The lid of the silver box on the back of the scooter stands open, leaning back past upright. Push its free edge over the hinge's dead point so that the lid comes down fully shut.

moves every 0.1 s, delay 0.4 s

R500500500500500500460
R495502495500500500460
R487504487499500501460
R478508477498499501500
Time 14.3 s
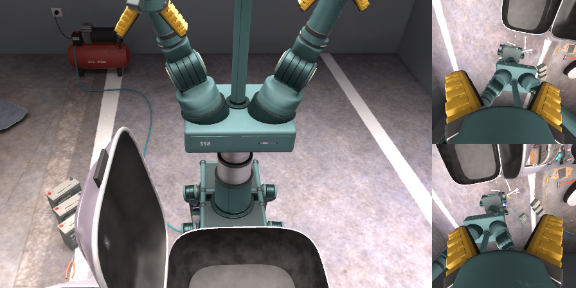C541 R466593442500600500400500497087e448577518 L562584456500600500400500498087e592577523

R471510469497499501460
R466512464497499501460
R462513460496499502460
R462514459496499502460
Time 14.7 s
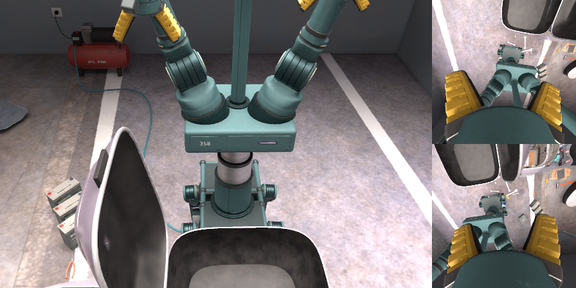C541 R463594439499600499400499497069e449578517 L562584456500600500400500498087e592577523

R461515458496499502470
R462517457496499502500
R465518457496499502500
R469522456496499502500
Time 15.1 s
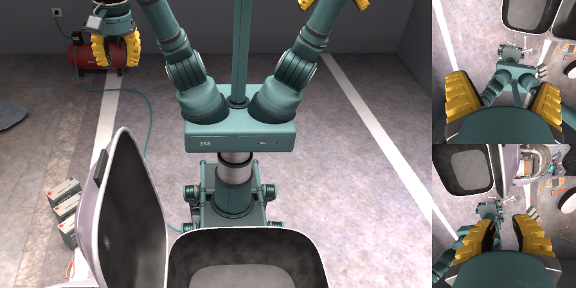C541 R448599424498600495400497496018e449579507 L562584456500600500400500498087e592577523

R476528455496499501500
R486533457496499501500
R497535461496499502500
R506534467497499502500
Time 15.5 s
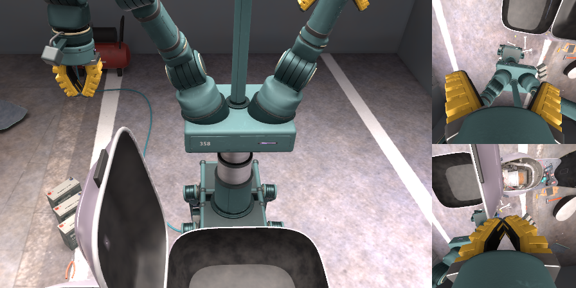C541 R432607404495599489400495494000e449587487 L562584456500600500400500498087e592577523

R510530473497499501500
R509524479
R506518484
R504511491
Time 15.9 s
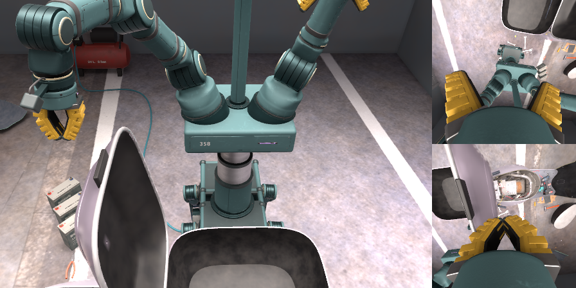C541 R429621388494599485401493493000e449595475 L562584456500600500400500498087e592577523

R502504496
hold
hold
R501500500
